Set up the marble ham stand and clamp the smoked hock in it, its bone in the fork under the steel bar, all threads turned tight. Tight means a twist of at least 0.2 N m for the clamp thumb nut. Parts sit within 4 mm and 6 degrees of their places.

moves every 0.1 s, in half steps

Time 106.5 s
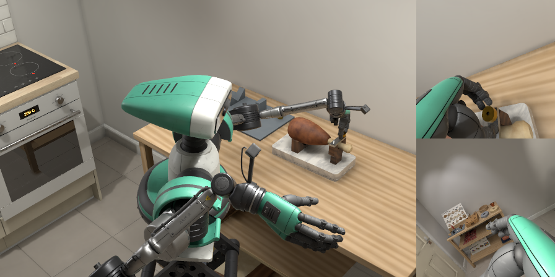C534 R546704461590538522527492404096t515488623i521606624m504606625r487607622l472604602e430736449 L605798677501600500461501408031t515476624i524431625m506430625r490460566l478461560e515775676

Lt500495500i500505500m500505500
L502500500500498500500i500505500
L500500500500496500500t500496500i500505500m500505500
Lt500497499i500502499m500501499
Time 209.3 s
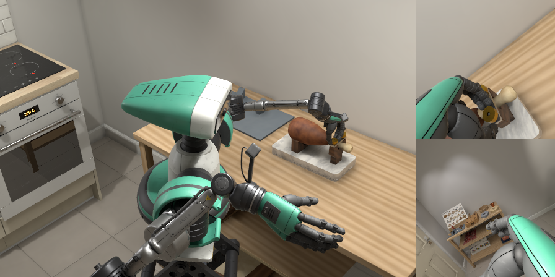C534 R546704461590538522527492404096t515488623i521606624m504606625r487607622l472604602e431736449 L595798667500600500430500429030t515476624i523431626m506431625r490460566l479460559e501769686

L500500500500504500500t500490501i500511500m500511500
L500498500500506500500t500495499i500504499m500503499
L500498500500506500500t502481493i499509496m500508496r500500498l500500499
Lt504466484i498517493m499515492r500500497l500500497
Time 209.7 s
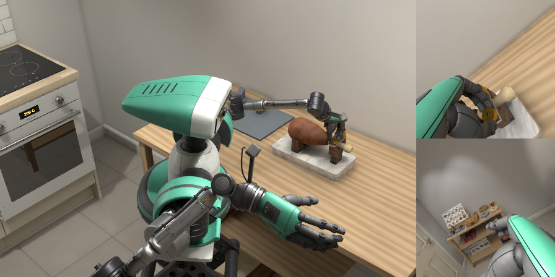C534 R547704461590538522527492404096t515488623i521606624m504606625r487607622l472604602e431736449 L595798668500600500427499432019t516470624i524436625m506436625r490460565l479461559e501769686

Lt505459479i497522491m499520490l501500497
L500498498500504500500r500500497l501499497
L500498498500510500500i496523491m499521490r500500497
L500498500500514498500t504461479r500500497l500500498
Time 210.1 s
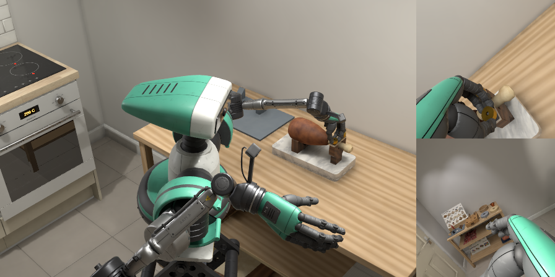C534 R547704461590538522527492404096t515488623i521606624m504606625r487607622l472604602e431736449 L595798667500600500425500434016t516468623i525437625m504437624r490460562l479460555e500768687

L500498500500514500500r500500497l500500498
L500498500500514500500
L500498500500514500500m506521489r500499497l500499498
L498498500500514500500
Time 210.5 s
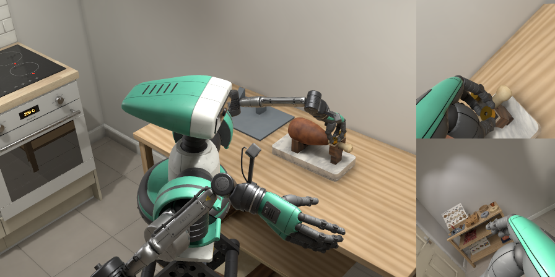C534 R547704461590538522527492404096t515488623i521606624m504606625r487607622l472604602e431736449 L595798667500600500417500444012t516466623i527440624m499438624r490459558l479460552e497765688

L500498500500512500500e490480508
L500498500500512500500t503464481r499499498l500499499
L500498500500514500500
L500498500500514500500t502465482i493520491r500499499l500499499
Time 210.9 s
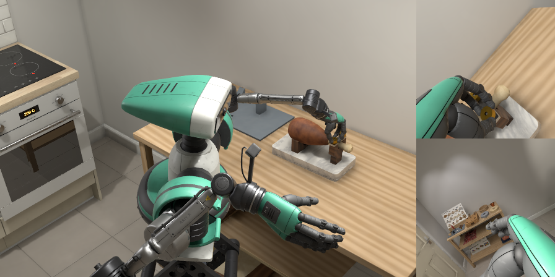C534 R547704461590538522527492404096t515488623i521606624m504606625r487607622l472604602e431736449 L595798667500600500413500451012t517466623i527440625m499438624r490458556l478459551e495762690

L500498500500514500500
L500498500500514500500t501466483r500499499
L500498500500514500500t501465482m506522488
Lt500481493i499512496m505514493
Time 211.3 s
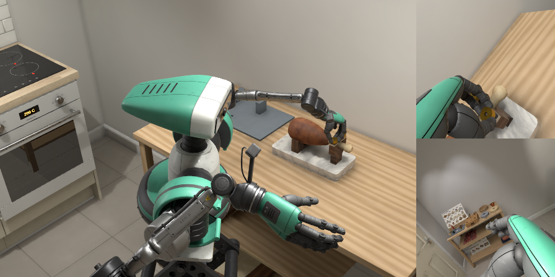C534 R546704461590538522527492404096t515488623i521606624m504606625r487607622l472604602e431736449 L595798667500600500408500461014t518467623i523437625m501438625r490457556l478458551e493758691

L500498500500500500500t499500500i500501500m499500500r500501500
L500498500498492500500t498501500i499500500m498500500
L500498500500488500500i499499500m498498500
L500498500500488500500t499501499i500498499
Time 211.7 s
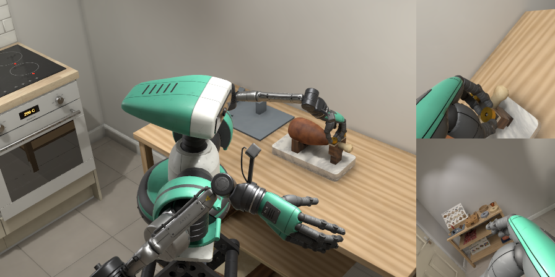C534 R547704460590538522527492404096t515488623i521606624m504606625r487607622l472604602e431736449 L595798667500600500410500456019t517469624i523435625m498436625r490458556l478458551e494760691

L500500500500490500500t500502499i500498499m500497499r500500501l500500501
L500500500500492500500t499507500i500494500m502493500r500502503l500501501
L500500500t498507501m504493500r500501505l501502505
L498500500500480500500t499504502i500498501m505497501l500501503
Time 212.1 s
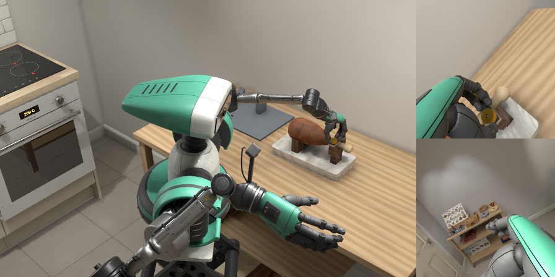C534 R546704461590538522527492404096t515488623i521606624m504606625r487607622l472604602e431736449 L595798668500600500413500450031t515476624i523430625m501429625r490460560l478460554e495761690

L498502500500450500500t499501501m505501501r500499505l501501506
L500500498500448500500i500501500r500499504
Lm502501500l501501504
L500498500500494502500r500500502
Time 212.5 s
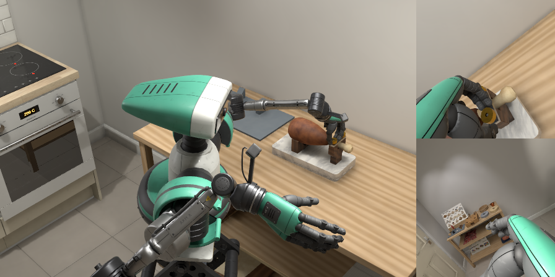C534 R547704460590538522527492404096t515488623i521606624m504606625r487607622l472604602e431736449 L595798667500600500430500429030t515476624i523431625m505431625r490459564l479461559e501768686

Lm501500500
L500500500500500500500r500501501
L500490500
L500472500
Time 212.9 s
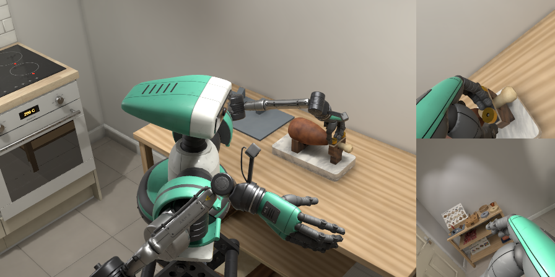C534 R546704461590538522527492404096t515488623i521606624m504606625r487607622l472604602e431736449 L595796667500600500430500429030t515476624i523431625m506431626r490460566l479461559e502769686

L502458500502500498500t500505500i500494500m500494500
L506452498504500498500t500511500i500489500m500489500
L516464492508498492500
L532488484516496484500t500506500
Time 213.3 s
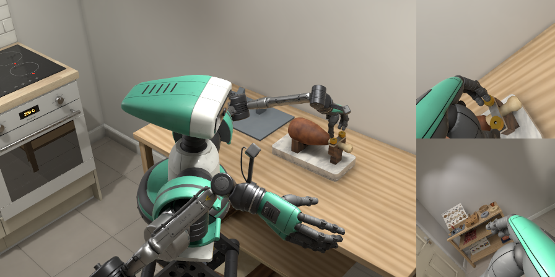C534 R546704461590538522527492404096t515488623i521606624m504606625r487607622l472604602e431736449 L598788666505600504431507428050t515486624i523421625m506420626r490460566l479461559e505768684

L542510479520496480500
L546520477522496478500
L536534484516498484500
L518550494508500492500
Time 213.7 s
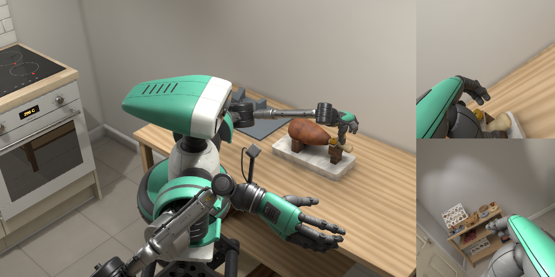C534 R547704460590538522527492404096t515488623i521606624m504606625r487607622l472604602e431736449 L607794663517597518434525429052t515487624i523420625m506420626r490460566l479461559e510774680

L508558504
L506554508
L506542508
L506532506
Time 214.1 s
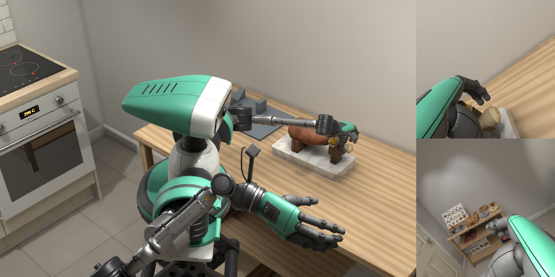C534 R546704461590538522527492404096t515488623i521606624m504606625r487607622l472604602e431736449 L608805664518597518435525429052t515487624i523420625m506420626r490460566l479461559e508777679

L504520504
hold
hold
Lt500495500i500503500m500503500
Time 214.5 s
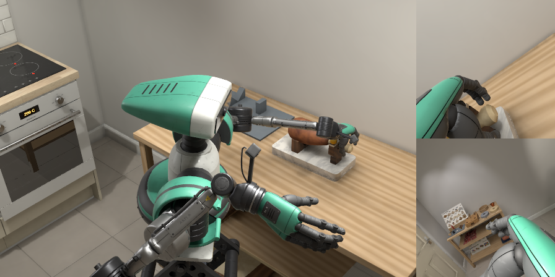C534 R546704461590538522527492404096t515488623i521606624m504606625r487607622l472604602e431736449 L608807665518597518435525429052t515487624i523420625m506420626r490460566l479461559e508778679

L500500500t500490500i500508500m500509500
Lt500487500i500512500m500512500
Lt500489500i500512500m500512500
Lt500495499i500503500m500503499
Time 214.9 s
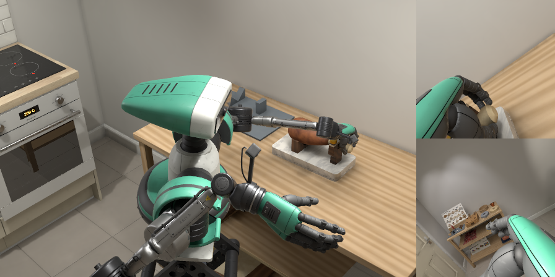C534 R547704461590538522527492404096t515488623i521606624m504606625r487607622l472604602e431736449 L608807665518597518435525429030t515476625i524431626m506431626r490460566l479461559e508778679

Lt502482494i499508497m500508496r500500498l500500498
Lt504465486i498516495m499516493r500500497
Lt505459481i497521493m499520491l501500497
Lm499520491r500500497
